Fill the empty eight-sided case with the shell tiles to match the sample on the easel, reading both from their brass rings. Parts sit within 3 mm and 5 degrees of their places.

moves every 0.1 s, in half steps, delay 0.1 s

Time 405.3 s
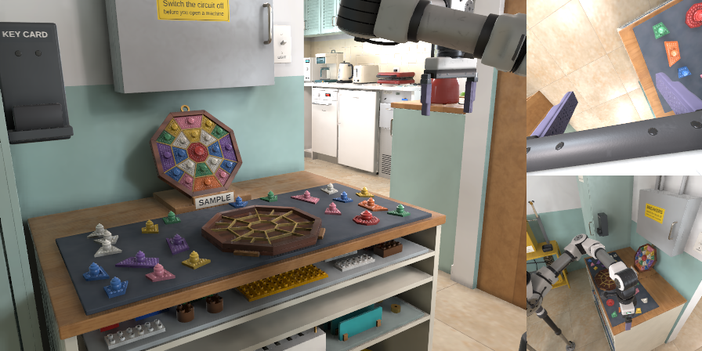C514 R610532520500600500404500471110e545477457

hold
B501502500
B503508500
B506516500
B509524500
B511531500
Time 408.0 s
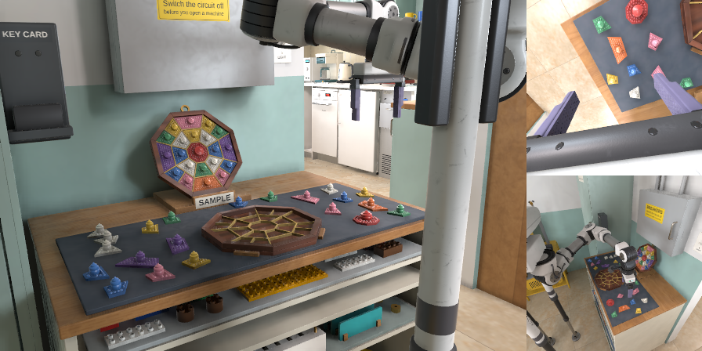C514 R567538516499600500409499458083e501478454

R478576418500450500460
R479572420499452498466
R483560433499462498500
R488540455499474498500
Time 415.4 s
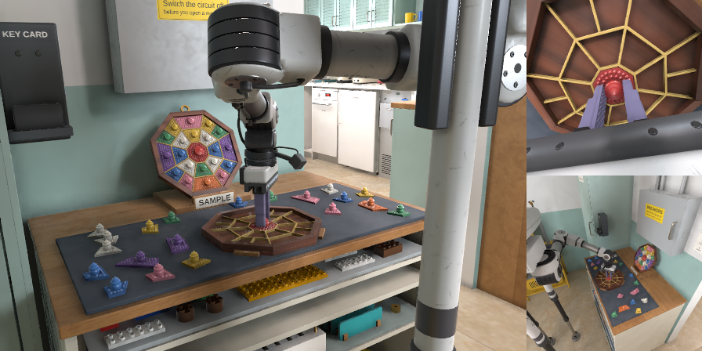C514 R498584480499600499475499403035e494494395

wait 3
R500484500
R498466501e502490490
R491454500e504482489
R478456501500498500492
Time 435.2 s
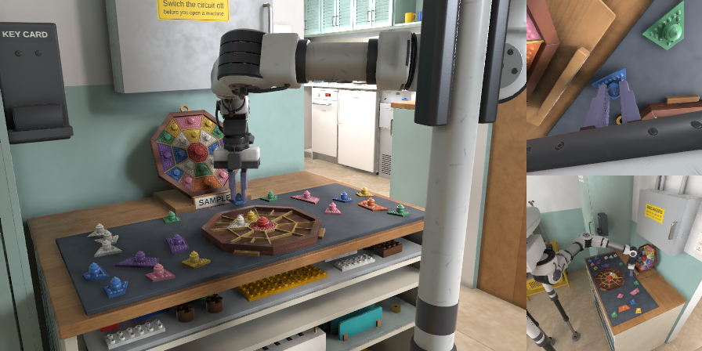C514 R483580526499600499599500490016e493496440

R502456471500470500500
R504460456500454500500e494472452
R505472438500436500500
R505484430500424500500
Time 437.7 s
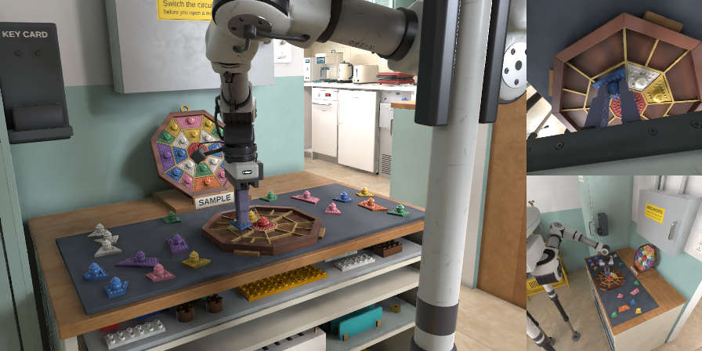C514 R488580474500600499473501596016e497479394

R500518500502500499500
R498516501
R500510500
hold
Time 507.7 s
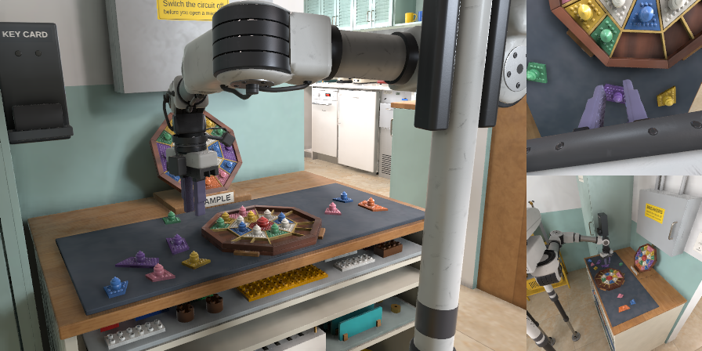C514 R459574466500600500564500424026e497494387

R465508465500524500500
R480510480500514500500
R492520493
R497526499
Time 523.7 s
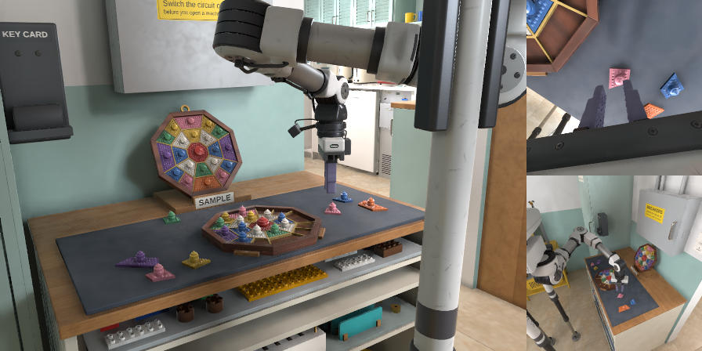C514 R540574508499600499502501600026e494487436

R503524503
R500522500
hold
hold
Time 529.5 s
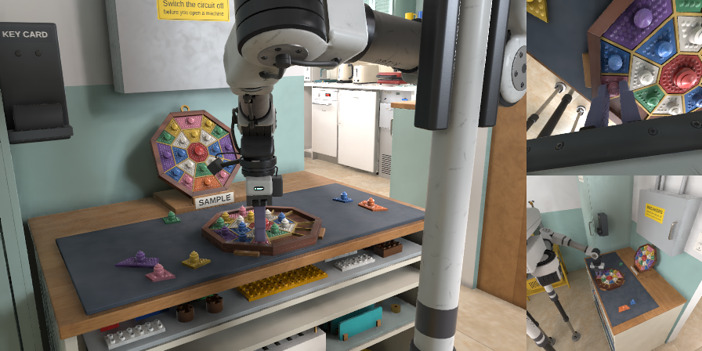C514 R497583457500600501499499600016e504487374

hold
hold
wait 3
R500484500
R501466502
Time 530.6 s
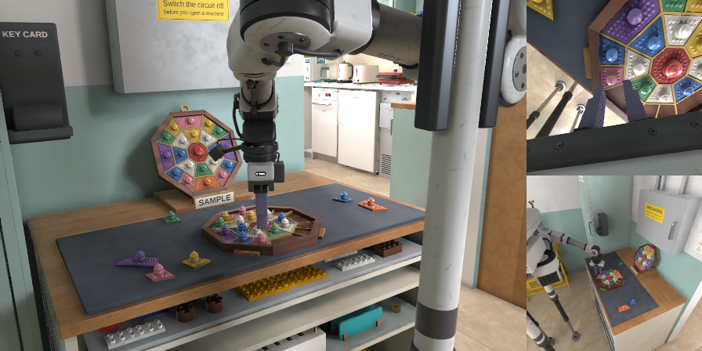C514 R501574460500600501500499600026e505483375

R580490569497510499500
R592490581500512500500
R599492587500512500500
R600494586500514500500
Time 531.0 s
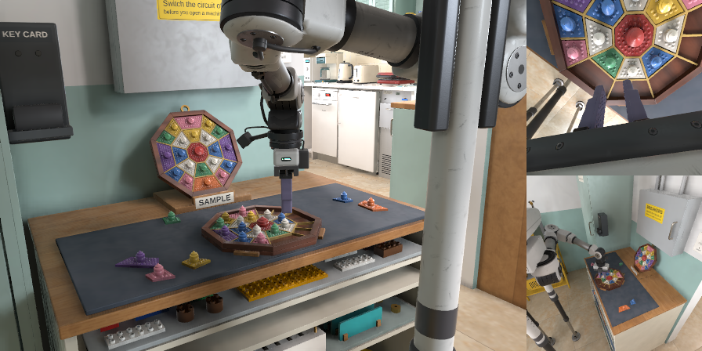C514 R516572473500600500507500600026e497482393

R600496586500514500500
R600498586502512499500e480520630
R600502586502512499500
R600506586499512498500
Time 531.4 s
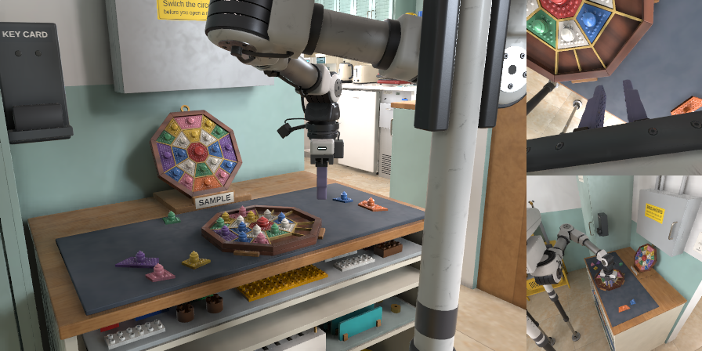C514 R536571491500600500516500599026e493485420

R600508586500514500500
R600510584500512500500
R587510575502512499500
R572508562502510499500
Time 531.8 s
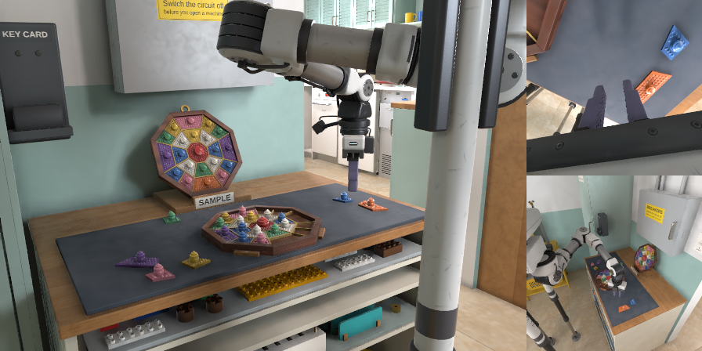C514 R557573508500600500525500597026e497489449

R548506542
R529506524500502500500
R509516511
R503526503
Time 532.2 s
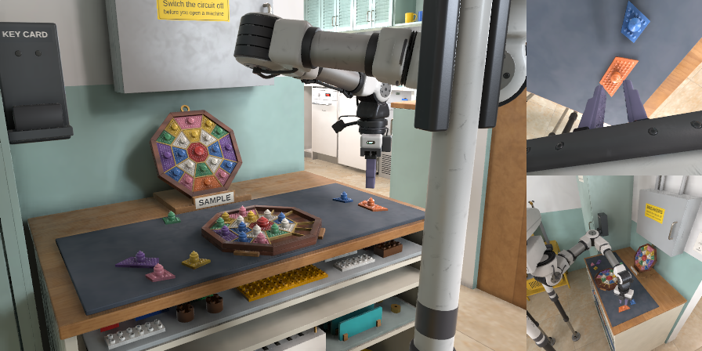C514 R566575516500600500528500596026e501491459

R500520500
R500508500
hold
hold
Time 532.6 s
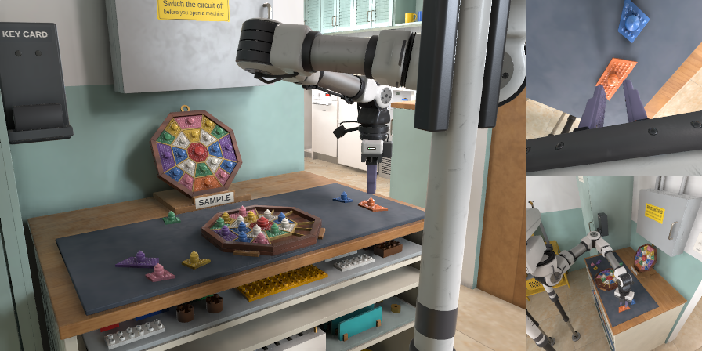C514 R566578516500600500528500596026e501492459

R497514499
R497530497501502497500
R497536499
R499530498500500500500
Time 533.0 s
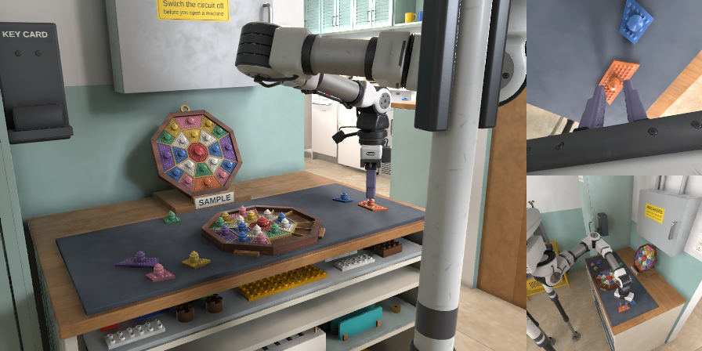C514 R565584516501600500529499596026e500495459

R500518500
hold
hold
R500500500500500500475
hold
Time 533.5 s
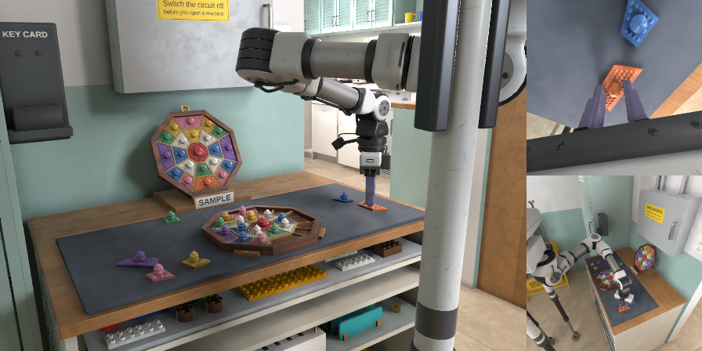C514 R565585516501600500529500596026e501496459

hold
hold
hold
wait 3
R502482499
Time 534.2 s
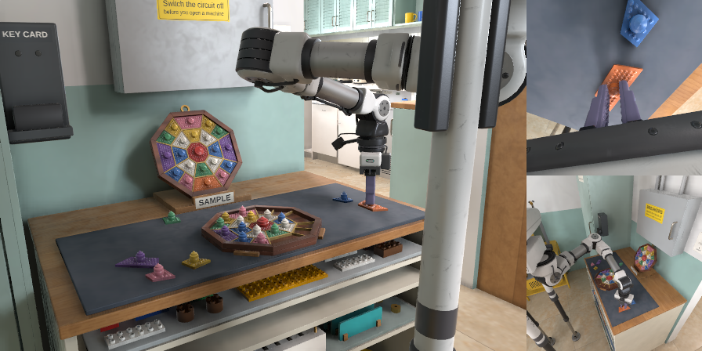C514 R565585516501600500529500596016e501496459

R499464498500502500500
R492452493500506500500
R484454483500512500500
R465454465500528500500
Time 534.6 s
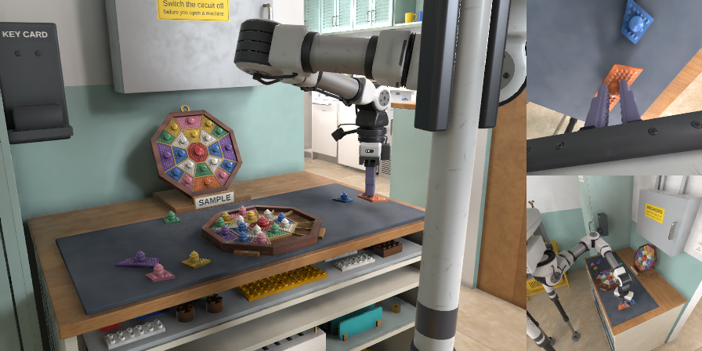C514 R564577514500600500533500595016e499491456

R445458446500544500500
R424470425500558500500
R412484412500568500500
R405492407500574500500e480490349
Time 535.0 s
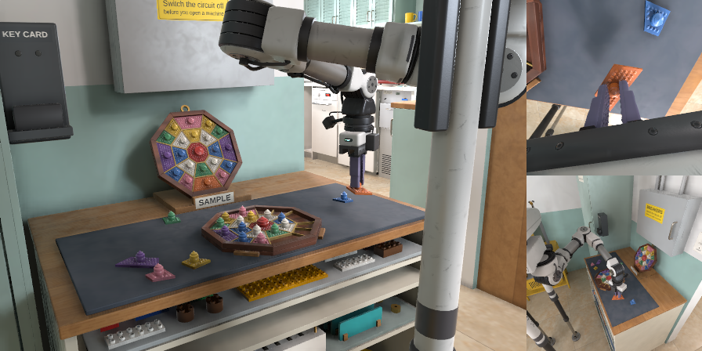C514 R550570501501600501565499576016e494485434

R404494405500576500500
R404500405500576500500
R404504405500576500500
R404508405500576500500
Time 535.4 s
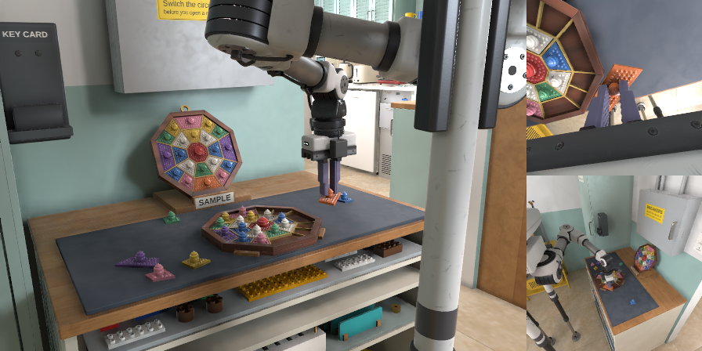C514 R530570481501600501595498532016e494484402

R405510407500576500500
R416510417501568502500
R432512432501556502500
R453520455498538501500
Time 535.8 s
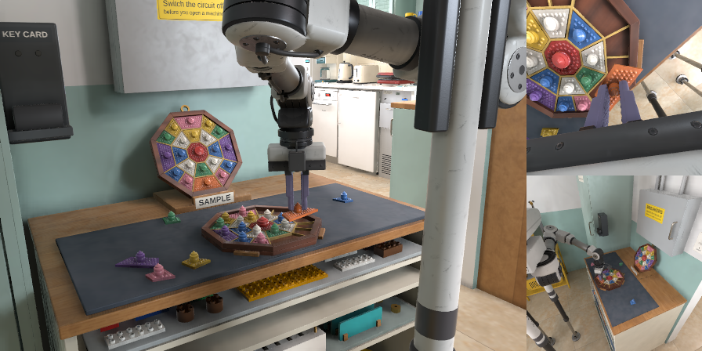C514 R513572464501600501599499485016e503483379

R473528475498522501500
R489532490
R497530497
R501520502
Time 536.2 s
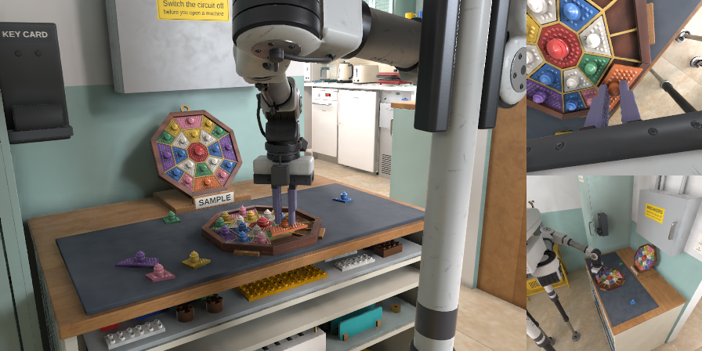C514 R510578461501600500597499476016e503486377

hold
hold
hold
R500502500
R500506500498500501500
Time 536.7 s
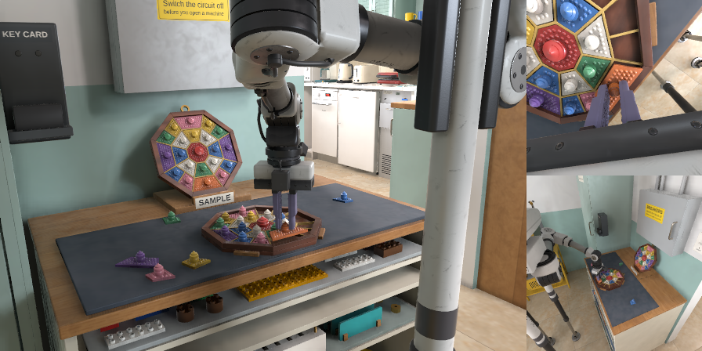C514 R510579461501600500597499476016e503487377

R500510500
R500512500
R500514500
R500514500
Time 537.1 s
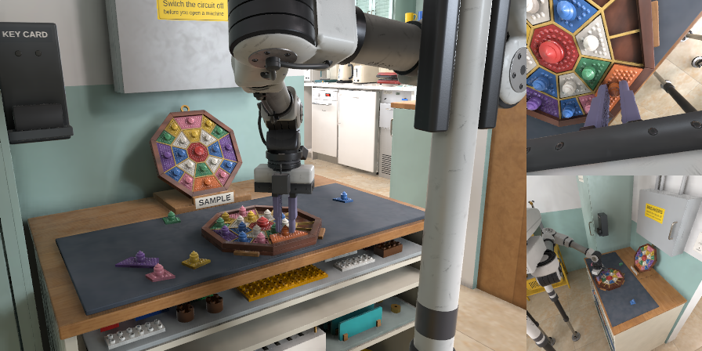C514 R510582461501600499597499476016e502488378

hold
hold
hold
R500502500
R500502500500500500510
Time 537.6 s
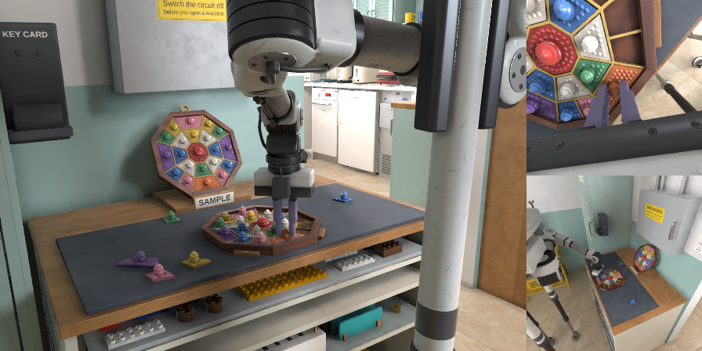C514 R510583461500600499597499476016e502488378

R500502500
hold
hold
hold
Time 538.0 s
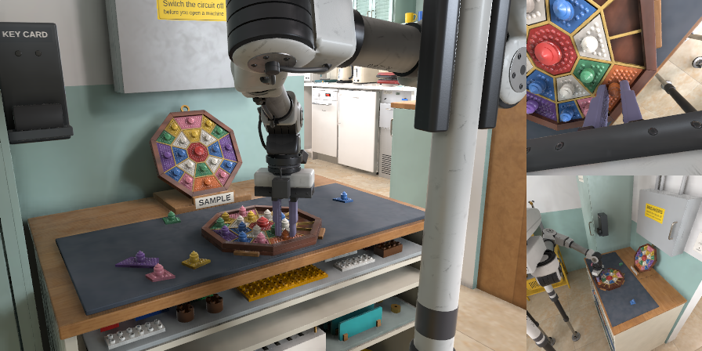C514 R510583461500600499597499476026e502489378

hold
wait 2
R500482500
R499466498
R493456494500498500500
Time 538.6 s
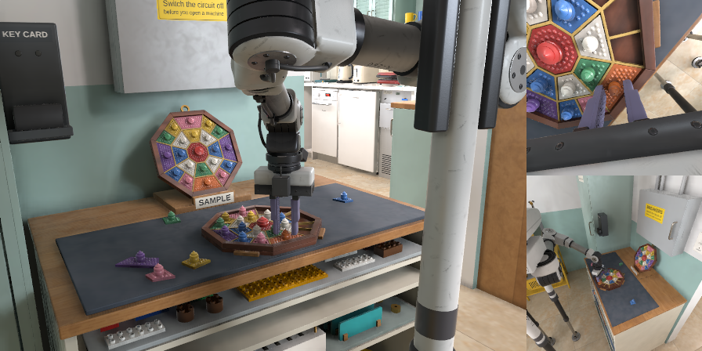C514 R510580461500600499597499476026e502486378

R482458489500494500500
R456468476500484500500
R432482461500476500500
R406490448500466500500
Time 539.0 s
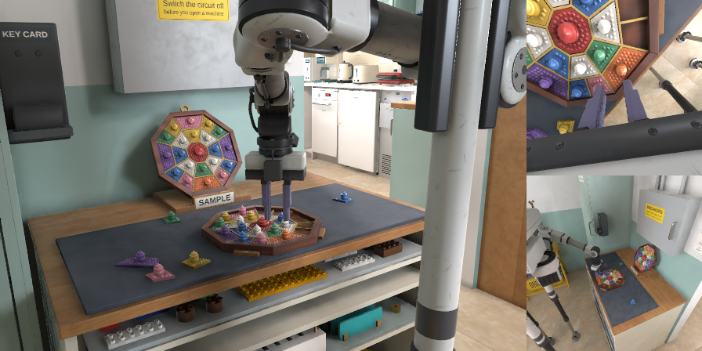C514 R502573456500600499599499486026e507482372

R391490438501460502500
R383494435501458502500
R382498433500458500500
R382504433500458500500
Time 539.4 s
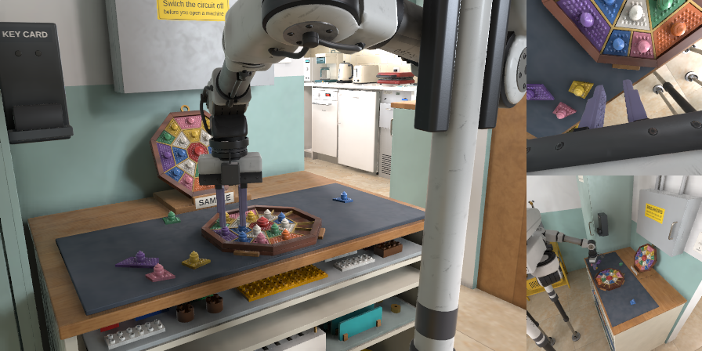C514 R475572442501600500598499518026e512482365

R384508434500458500500
R399510441501464502500
R415510453501470502500
R442508469499480503500
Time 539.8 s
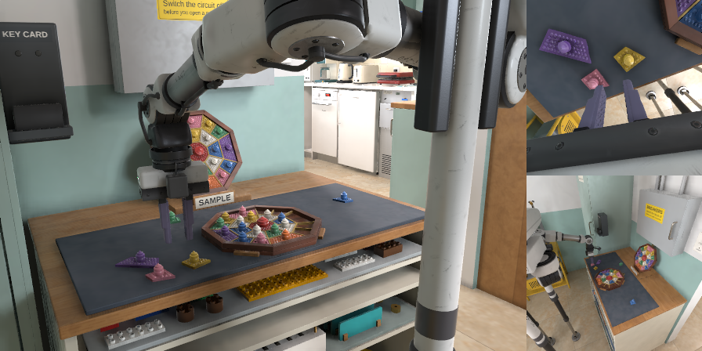C514 R456574430500600500591499542026e511486364

R468508482498488501500
R488516492
R495524498
R499520503
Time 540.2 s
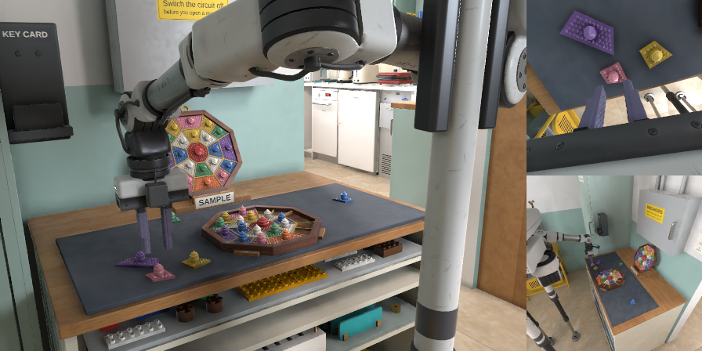C514 R453578429500600500590500544026e510488365

hold
hold
hold
R499516498
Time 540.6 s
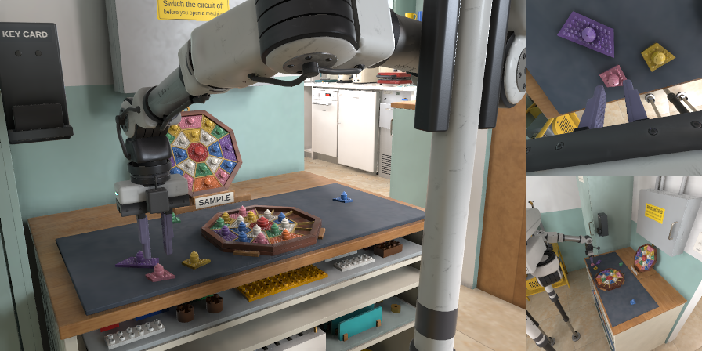C514 R453578429500600500590500544026e510489365

R499530498500498500500
R500536500
R500530500
R500520500
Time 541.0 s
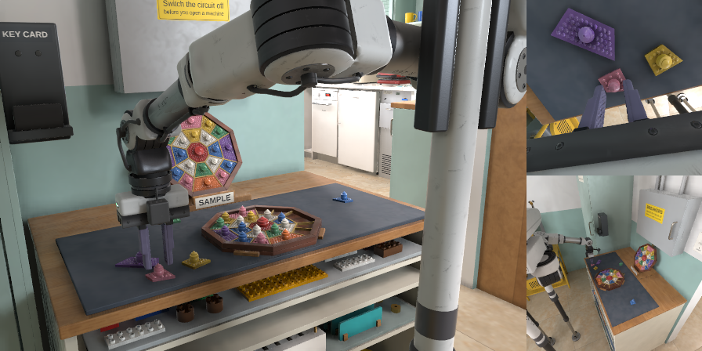C514 R453584429500600500589500545026e509492366

hold
hold
R500498500500500500475
hold
hold
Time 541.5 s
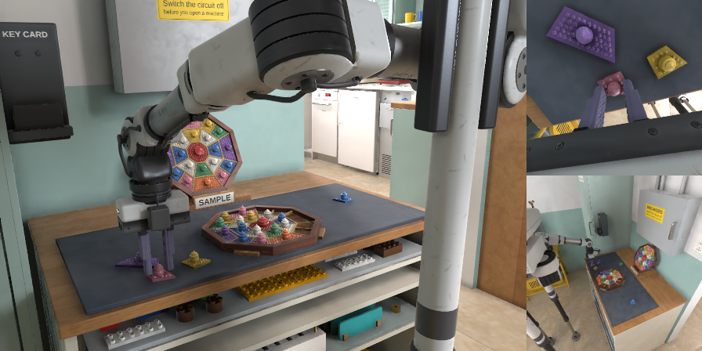C514 R453585429500600500589500545026e509493366

hold
hold
hold
hold
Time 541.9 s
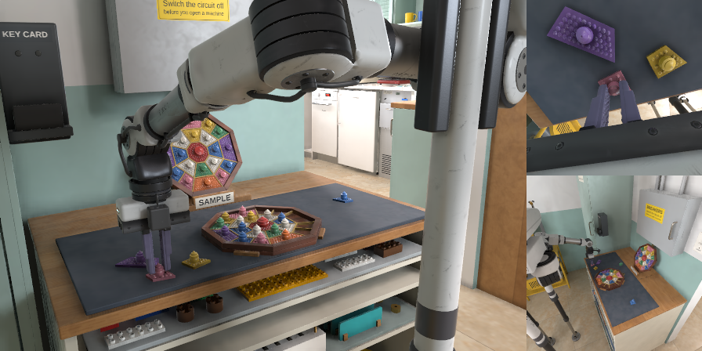C514 R453585429500600500589500545016e509493366

hold
R500484500
R501466502
R509452505500504500500
R520452511500508500500
R542454525500518500500
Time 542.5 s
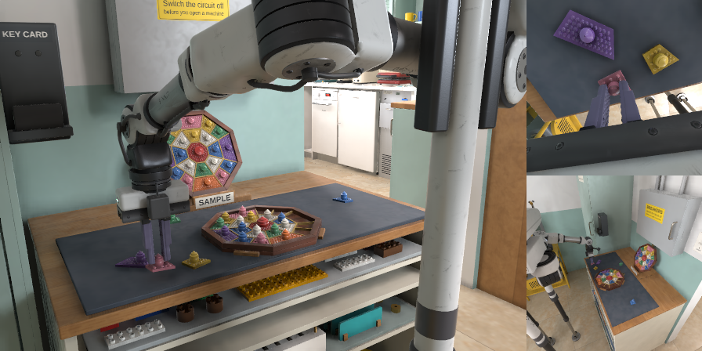C514 R454578430500600500590500543016e510488365

R565460541500528500500
R589470556500538500500
R604482565499544498500
R613492570499548498500
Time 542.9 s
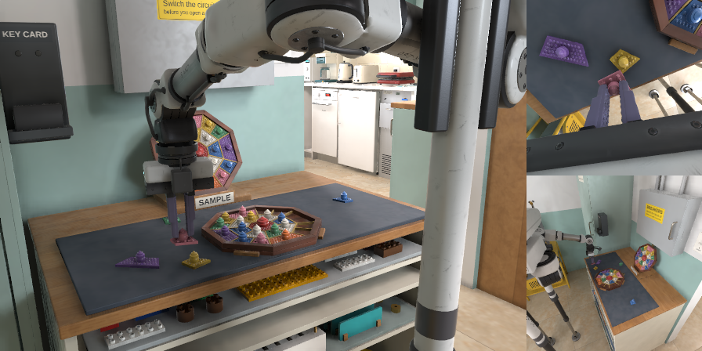C514 R471570440499600500598501519016e512481365

R614496572499548498500
R614500572501548497500
R613504570501548497500
R614508572502548499500
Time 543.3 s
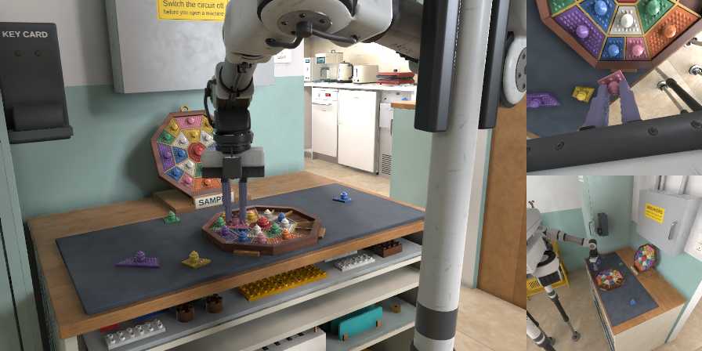C514 R492570453500600500599500490016e508479371

R611510571500546500500e461510559
R599510563499542498500
R580512552499534498500
R554520533500524500500
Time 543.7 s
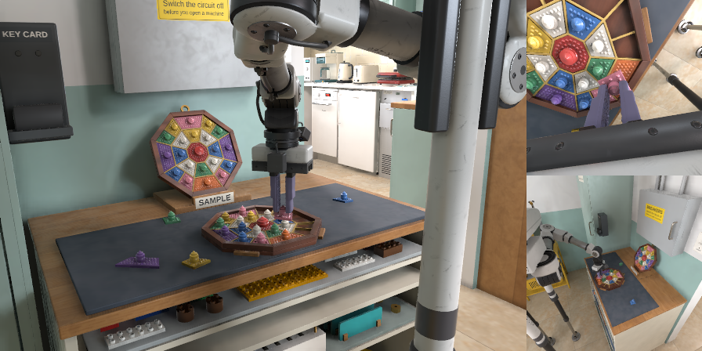C514 R513572466500600499591500459016e501481384

R531526519502514499500
R512532508
R503532503
R500520500
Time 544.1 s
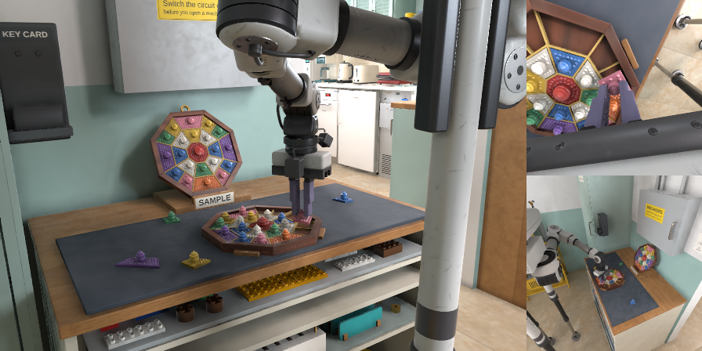C514 R519577470501600500587499451016e498485389

hold
hold
R497504499498500501500
R497508499499500503500
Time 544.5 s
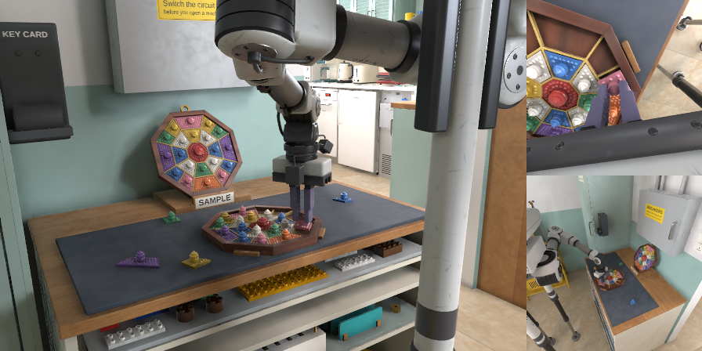C514 R519579470500600500587499451016e498486389

R500510500
R500512500
R500512500
R500512500
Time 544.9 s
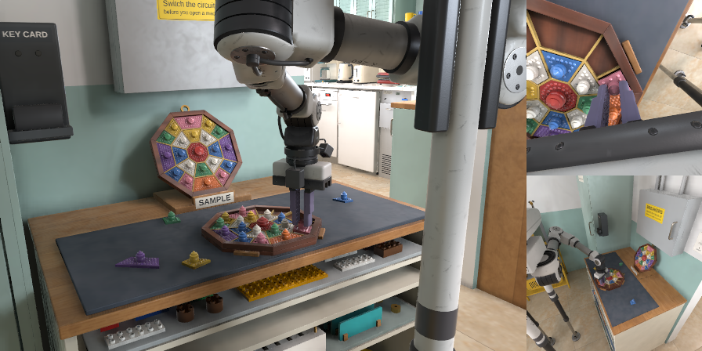C514 R519581470499600500587500451016e497487390

R500510500
hold
hold
hold
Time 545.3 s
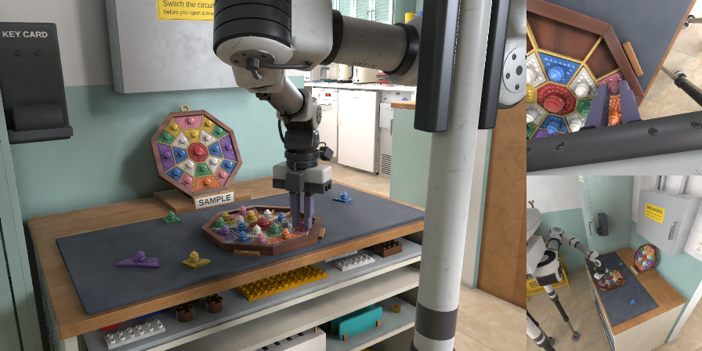C514 R519583470500600500587500451016e497488390

hold
R500502500498500501510
hold
hold
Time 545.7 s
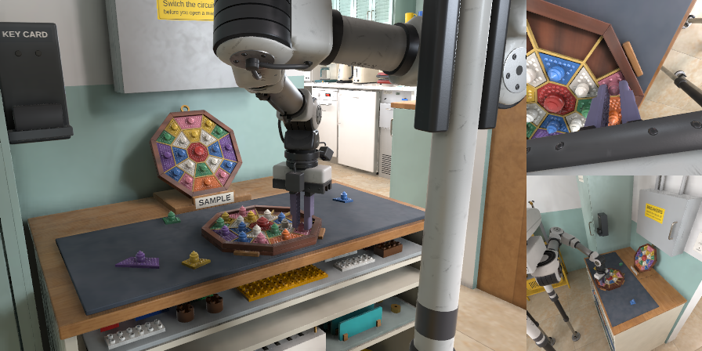C514 R519583470499600499587500451016e497487390

hold
R500500500
hold
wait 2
R500482500
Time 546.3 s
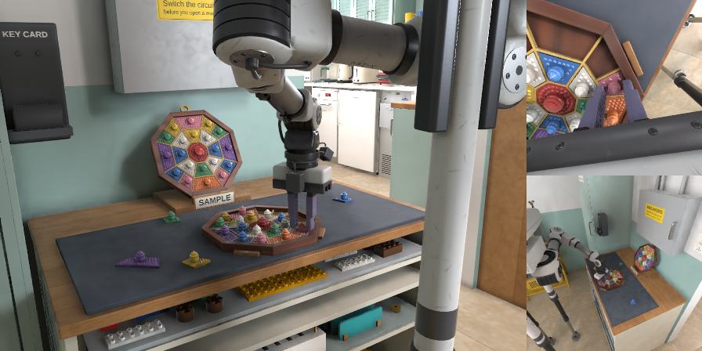C514 R519583470499600499587500451026e497487391

R501466502
R503456507500496500500
R509460516500490500500
R522472538500478500500
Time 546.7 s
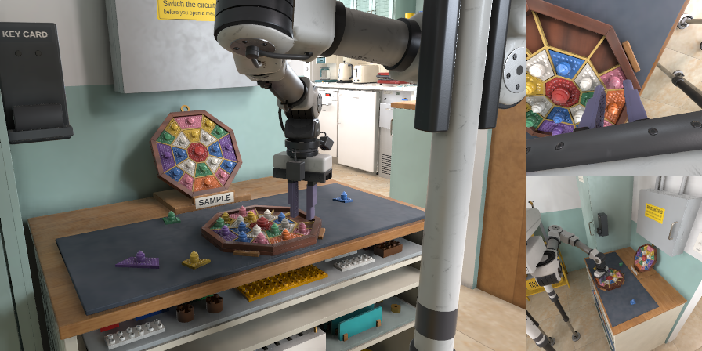C514 R519575471499600499589500454026e498483391

R534484561502466499500
R545490585500454500500
R551490598500446500500
R557492606500444500500e482520626
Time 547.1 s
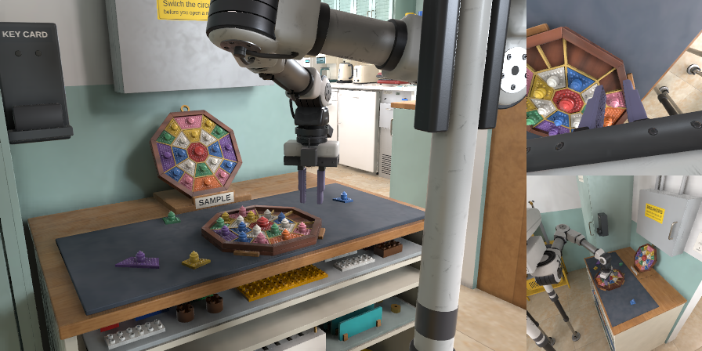C514 R529572490500600499599500488026e493484409

R559494605502442499500e493522626
R559498605503440501500
R557502606501440502500
R556506604500442500500
